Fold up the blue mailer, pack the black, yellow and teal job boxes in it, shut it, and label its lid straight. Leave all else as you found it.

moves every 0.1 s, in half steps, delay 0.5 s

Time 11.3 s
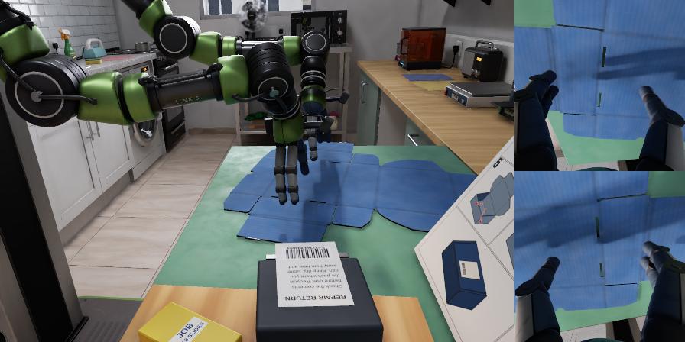C522 R516581417512599495467500406120t500431646i512568647m488568647e416523397 L535581471513599495466500406120t500569645i512432647m488432647e449509497

R452508465502488500500 L428508477498486502500m500503501
R444508462504486499500 L415508470498484502500
R441506460502486500500 L410506469498484502500m500506502
R441506460502484500500 L410506469498484500500
R441506460502484502500t500501500 L412506469498484500500m500507502
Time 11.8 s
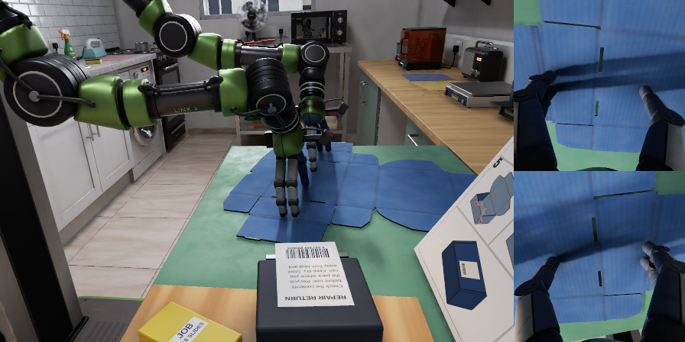C522 R514584416513599494468499405120t500431646i512568647m488568646e415524396 L533584470514599496468501405122t500569645i512432647m488429646e446511497

R441506460502484502500m500502500 L412506469498486502500m500507502
R441506460502484502500 L412506469498486502500t500499501m500508503
R444506462502486500500 L414508468498486502500t500498501
R448506465502486500500m500503500 L421508472496486503500
R455508470502488500500 L432508476496488503500m500508502
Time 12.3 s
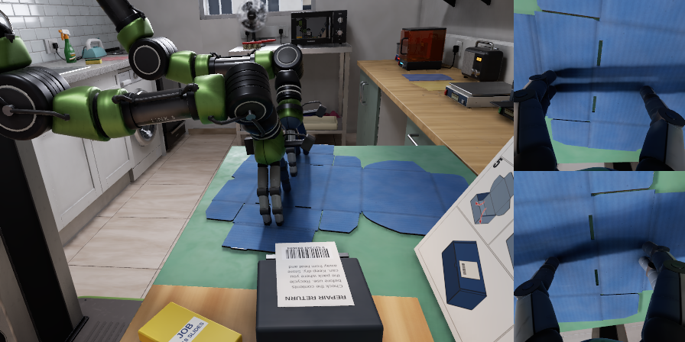C522 R504584409514599496478499403120t500430645i512568647m488566647e406528393 L517584464515599498478501403123t500570645i512432647m488429646e428524496

R469508480 L451508485
R482508489502496502500 Lm500508502
Rm500503499 Lm500508502
Rm500503499
Lt500498500
